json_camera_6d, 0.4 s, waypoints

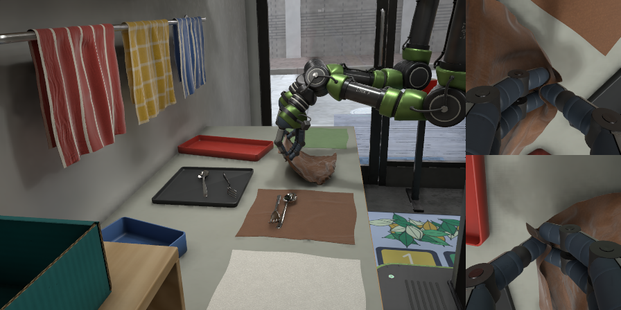R 197 -76 1443, -6 93 36, 97 15 -22, 0, tips 0 -6 145, 12 5 147, -12 5 147. L 170 -3 1245, -6 93 36, -95 6 -31, 0, tips 0 6 146, 12 -4 148, -12 -5 147. Base. Camera 515, -6 -94 -33
{"right": {"position": [0.197, -0.076, 1.443], "rotation": [0.254, -0.334, 0.908, 0.965, 0.146, -0.216], "gripper": 0.000, "thumb": [0.000, -0.006, 0.145], "index": [0.012, 0.005, 0.147], "middle": [-0.012, 0.005, 0.147]}, "left": {"position": [0.170, -0.003, 1.245], "rotation": [0.311, 0.357, -0.881, -0.949, 0.059, -0.311], "gripper": 0.000, "thumb": [0.000, 0.006, 0.146], "index": [0.012, -0.004, 0.148], "middle": [-0.012, -0.005, 0.147]}, "base": [0.000, 0.000, 0.000]}

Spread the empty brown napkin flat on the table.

{"right": {"position": [0.197, -0.082, 1.441], "rotation": [0.263, -0.334, 0.905, 0.962, 0.159, -0.221], "gripper": 0.000, "thumb": [0.000, 0.011, 0.137], "index": [0.012, -0.009, 0.141], "middle": [-0.012, -0.009, 0.140]}, "left": {"position": [0.169, -0.008, 1.244], "rotation": [0.287, 0.363, -0.887, -0.956, 0.044, -0.292], "gripper": 0.000, "thumb": [0.000, -0.012, 0.136], "index": [0.012, 0.012, 0.140], "middle": [-0.012, 0.011, 0.140]}, "base": [0.000, 0.000, 0.000]}
